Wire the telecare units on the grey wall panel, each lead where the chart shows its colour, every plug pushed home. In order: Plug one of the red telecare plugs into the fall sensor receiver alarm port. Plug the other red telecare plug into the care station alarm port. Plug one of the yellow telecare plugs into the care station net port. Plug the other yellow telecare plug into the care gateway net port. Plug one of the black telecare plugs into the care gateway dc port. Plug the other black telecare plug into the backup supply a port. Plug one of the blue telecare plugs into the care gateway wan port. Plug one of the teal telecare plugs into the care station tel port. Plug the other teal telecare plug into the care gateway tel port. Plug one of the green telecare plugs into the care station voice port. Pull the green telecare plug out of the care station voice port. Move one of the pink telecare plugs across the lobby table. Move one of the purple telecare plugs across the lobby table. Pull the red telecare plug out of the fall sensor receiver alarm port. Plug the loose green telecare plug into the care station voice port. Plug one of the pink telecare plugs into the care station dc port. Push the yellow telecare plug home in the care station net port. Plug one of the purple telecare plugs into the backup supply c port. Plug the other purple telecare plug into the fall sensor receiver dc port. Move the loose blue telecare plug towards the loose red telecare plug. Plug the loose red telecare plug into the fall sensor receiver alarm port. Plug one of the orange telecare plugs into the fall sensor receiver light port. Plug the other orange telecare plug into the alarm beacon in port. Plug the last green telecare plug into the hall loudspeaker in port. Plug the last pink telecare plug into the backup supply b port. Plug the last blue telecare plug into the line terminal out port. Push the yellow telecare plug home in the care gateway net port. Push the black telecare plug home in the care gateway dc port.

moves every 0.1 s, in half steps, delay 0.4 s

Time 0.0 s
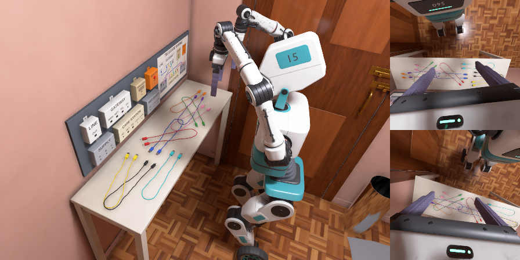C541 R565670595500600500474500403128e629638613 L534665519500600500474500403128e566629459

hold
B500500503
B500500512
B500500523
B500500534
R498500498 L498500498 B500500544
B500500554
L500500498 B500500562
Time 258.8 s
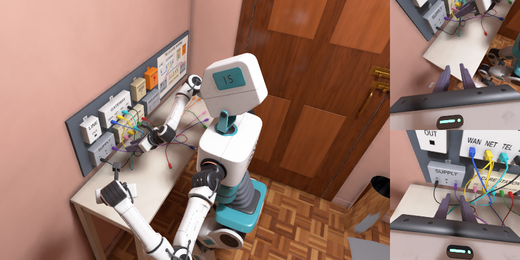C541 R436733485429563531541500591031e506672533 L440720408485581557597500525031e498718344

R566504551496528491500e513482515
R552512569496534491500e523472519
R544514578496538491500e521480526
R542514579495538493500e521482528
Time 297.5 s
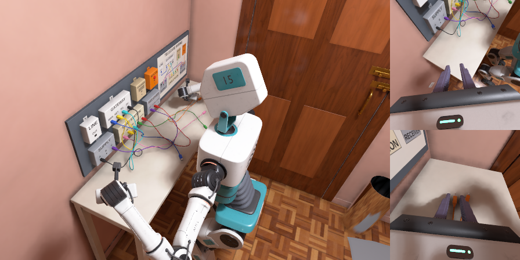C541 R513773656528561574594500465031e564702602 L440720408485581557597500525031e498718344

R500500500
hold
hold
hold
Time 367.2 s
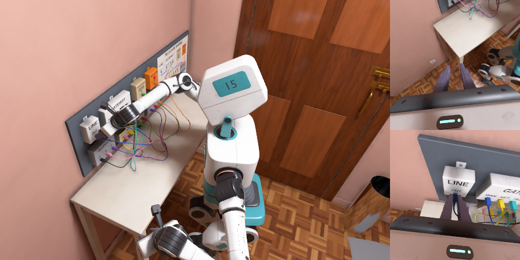C541 R403709475436571529541500591014e494658515 L472720367465581547580500560031e549718329

R489504504498500500500
hold
hold
R487504506
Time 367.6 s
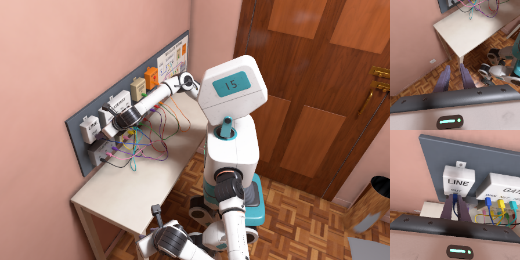C541 R403709475437572529541500591014e493658514 L471720367465581547580500560031e549718329

R484504507
R480504508
R476504510
R478504510
hold
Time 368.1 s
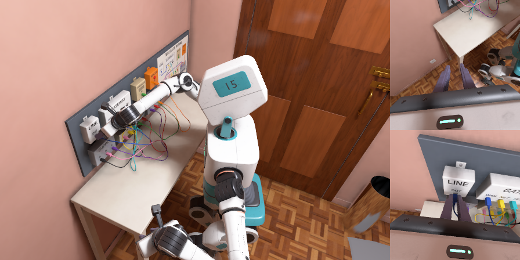C541 R403709476437572529541500591014e493658514 L472720367465581547580500560031e549718329

hold
R491502502502500502517
R498500500
hold
R498500500
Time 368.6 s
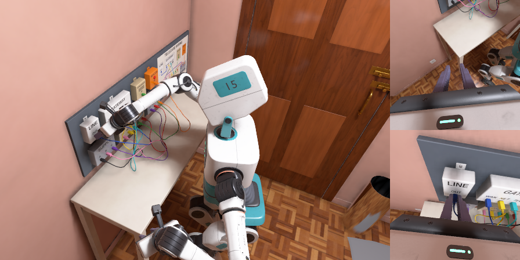C541 R402709476437572528541500591014e493659514 L472720367465581547580500560031e549718329

hold
hold
hold
hold
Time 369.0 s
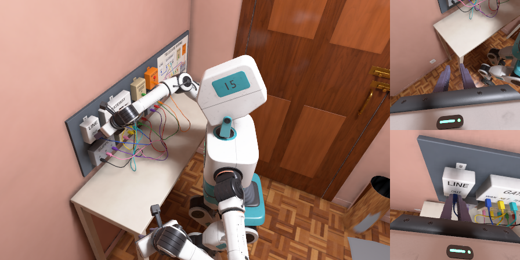C541 R402709476437572529541499591014e493658514 L471720367465581547580500560031e548718329

R509486496
R520470494
R532458494
R540452502500500502500
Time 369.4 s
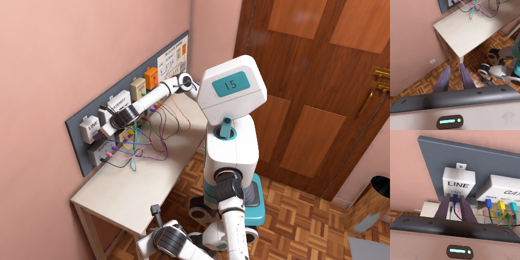C541 R402709476436571529541500591031e493658514 L471720367465581547580500560031e549718329

R552460526501500504500
R561472554503500505500
R559486574503500507500
R555496584
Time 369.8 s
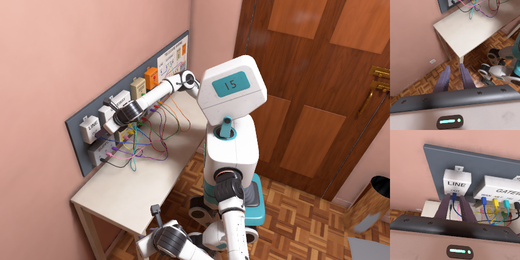C541 R409700475436571529541500591031e497653516 L471720367465581547580500560031e549718329

R551506587501502504500
R542514587503502505500
R524528578504502503500e512510576
R504538566
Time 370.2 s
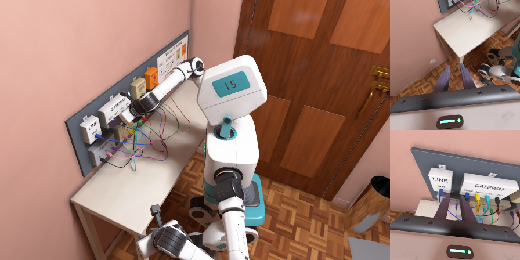C541 R422696490432567529540501592031e508645533 L471720367465581547580500560031e549718329

R481546547502502500500
R466544528
R469532514
R480520508
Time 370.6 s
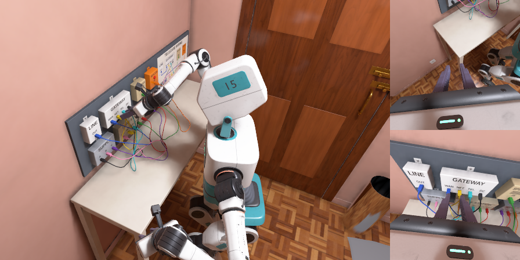C541 R427701505430565531541501591031e512644547 L471720367465581547580500560031e549718329

R491510504
hold
hold
R500498500500500500469
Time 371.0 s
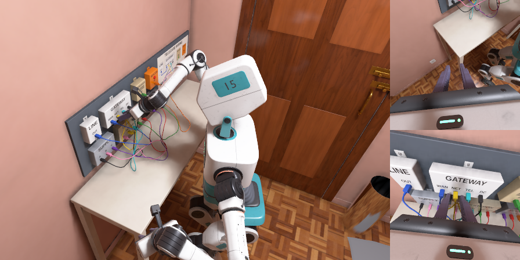C541 R421709511430564532541500591031e508649551 L471720367465581547580500560031e549718329

hold
R500500500
hold
hold
hold
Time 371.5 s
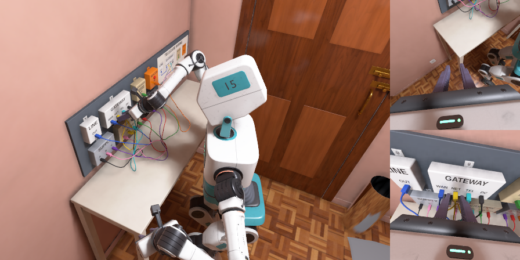C541 R421709511430564532541500591031e508649551 L471720367465581547580500560031e549718329

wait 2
R496500501
R491500502
R487500506
R482500509
R482500509
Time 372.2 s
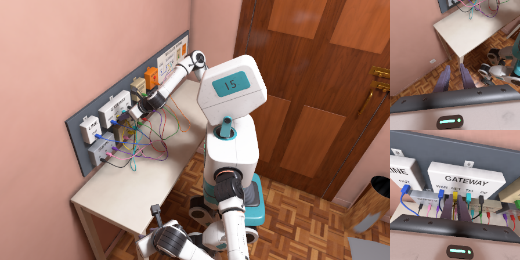C541 R421709511430564532541500591014e508649551 L471720367465581547580500560031e549718329

hold
hold
R486500508500500502500
R487498506498500498500
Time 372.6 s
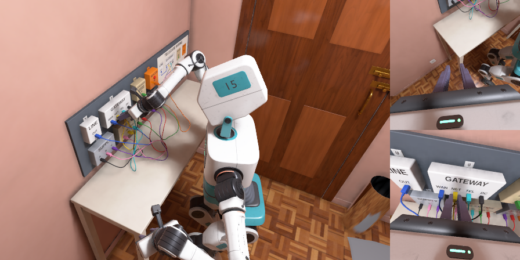C541 R420709511431565531541500591014e507650551 L472720367465581547580500560031e549718329

R487498506497500495500
R487498506497500495500
R487496506496500497500
R487496506498500498500
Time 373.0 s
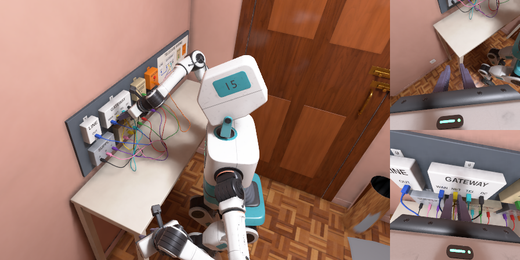C541 R420709511432566531541500591014e507650552 L472720367465581547580500560031e549718329

R486498508501500504500
R486500508502500509500
R484502507504500511500
R482502509504500511500
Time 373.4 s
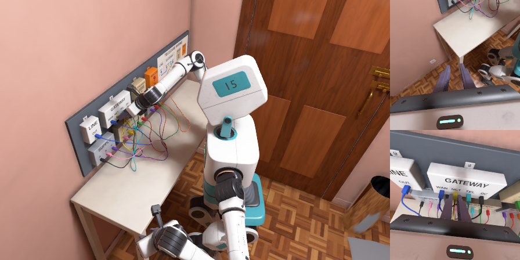C541 R420709511436571529541500591014e506650552 L472720367465581547580500560031e549718329

hold
hold
R493500503
R504500499
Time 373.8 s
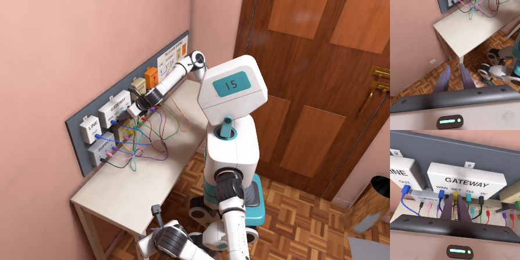C541 R420709511433568530541500591014e507650552 L472720367465581547580500560031e549718329

R507498497
hold
R504498499
hold
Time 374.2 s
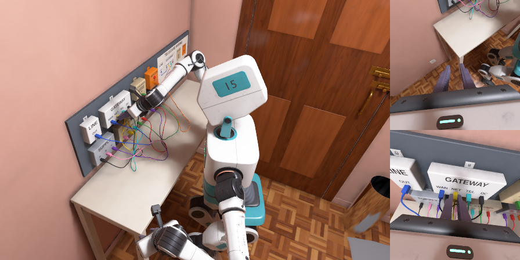C541 R420709511432566530541500591014e507650552 L471720367465581547580500560031e549718329

R504498499500500500517
R502498498
R500500500
R500500500
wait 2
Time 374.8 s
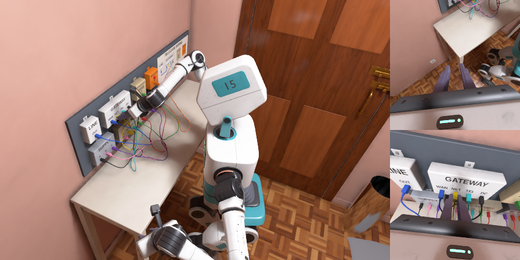C541 R420709511431566530540500591014e507650552 L471720367465581547580500560031e549718329

hold
hold
hold
R507488497
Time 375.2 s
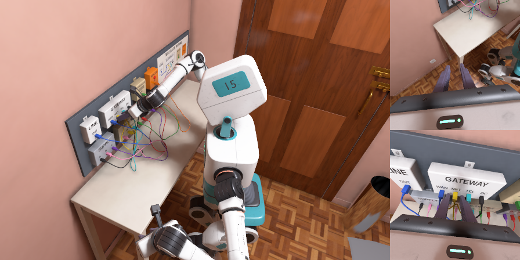C541 R420709511431566530541500591031e507650552 L471720367465581547580500560031e549718329

R516476493
R526460491e523480494
R536454495
R542460516502500500500
R545474541502502502500e526512554
R545490563e525526574
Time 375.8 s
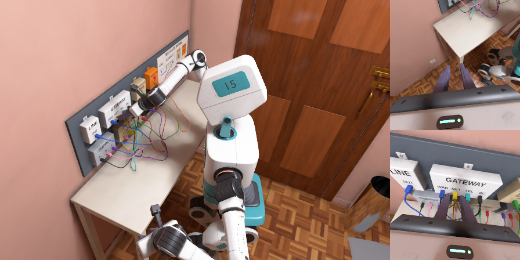C541 R424704510431566530541500591031e510647552 L471720367465581547580500560031e549718329

R539502573e521538581
R520518565e513540570
R498536555502500500500
R476544538
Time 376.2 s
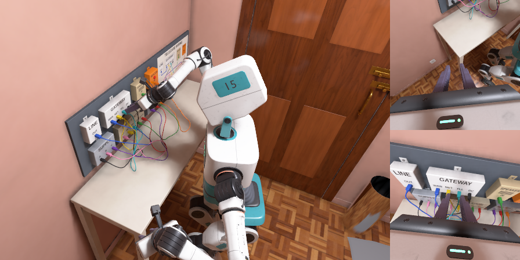C541 R433698518430565531541500591031e517649562 L471721367465581547580500560031e549718329

R465542524500502500500
R469530514
R480518508
R493508505
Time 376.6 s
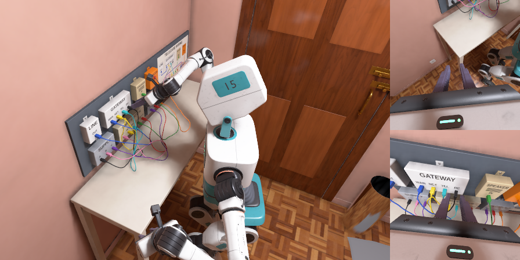C541 R434704530430564531541500591031e518657574 L471720367465581547580500560031e549718329

R498502502
hold
R500500500500500500469
hold
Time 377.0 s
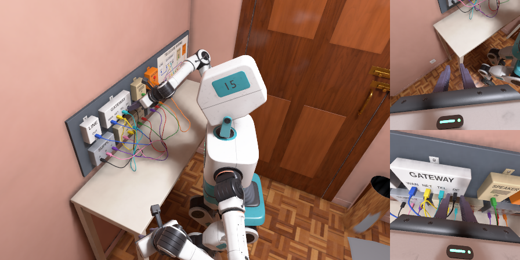C541 R429709532430564532542500591031e515659574 L471720367465581547580500560031e549718329

hold
hold
hold
hold
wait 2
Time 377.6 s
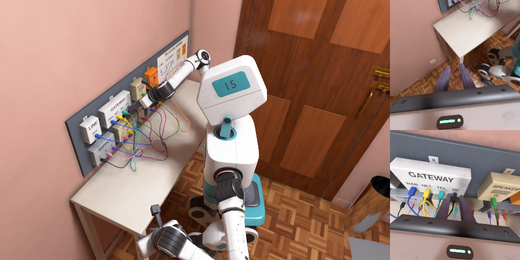C541 R429709532430564532542500591013e515659574 L471720367465581547580500560031e549718329

R496500501
R491500502
R487500506
R482500507
R482500509
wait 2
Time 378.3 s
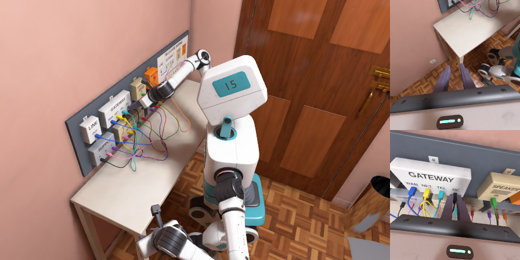C541 R429709532431565532542500591012e515659574 L471720367465581547580500560031e549718329

R493500503
R504500499
hold
R504500499
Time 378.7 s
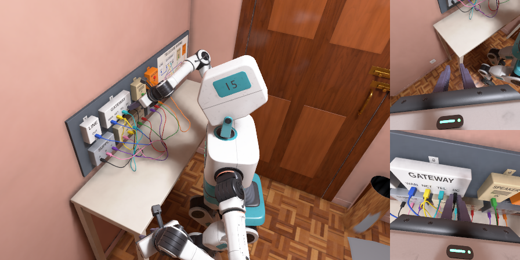C541 R429709532432566531541500591012e515659574 L472720367465581547580500560031e549718329

hold
hold
R502500498500500500519
R500500500
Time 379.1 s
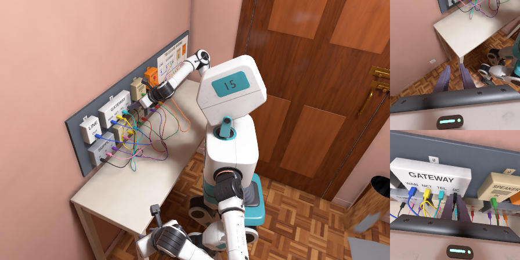C541 R429709532430564532542500591012e515659575 L471720367465581547580500560031e549718329

hold
hold
hold
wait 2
R507492497
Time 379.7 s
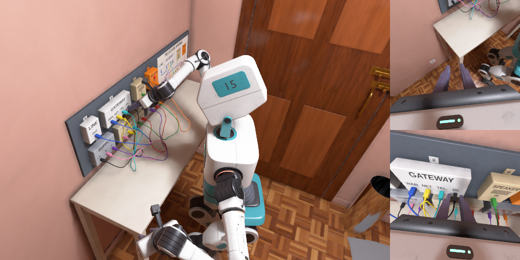C541 R429709532430564532541500591031e515659575 L471720367465581547580500560031e549718329

R513482494502500498500
R525470488e518480493
R538462485e523478494
R554466482498500498500e529482499
R567476482495500493500e530486504
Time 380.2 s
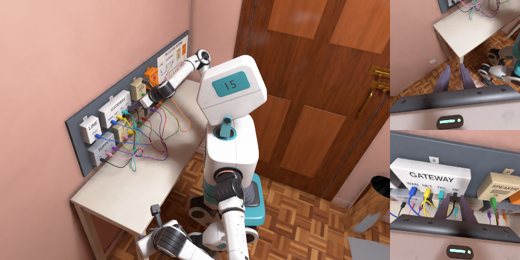C541 R430707531430564532541500591031e516658574 L471720367465581547580500560031e549718329

R577488480496498489500e529490508
R585494480496498489500e516504513
R587498480494498489500e514506513
R583500483494498487500
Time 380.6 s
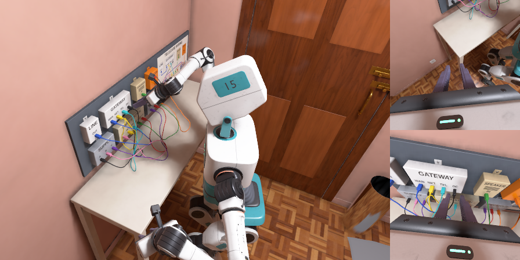C541 R442700528432566531541500591031e522654574 L471720367465581547580500560031e549718329

R565498488498500489500
R542500492497500493500
R520502494499500496500
hold
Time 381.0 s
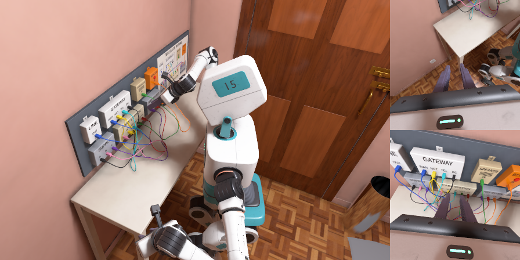C541 R460699523436572527539500592031e527654576 L471720367465581547580500560031e549718329

R500500500
hold
hold
hold
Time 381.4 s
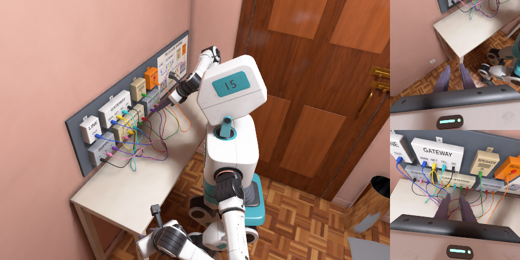C541 R466699522438574527539499592031e528653576 L471720367465581547580500560031e549718329

hold
hold
hold
hold
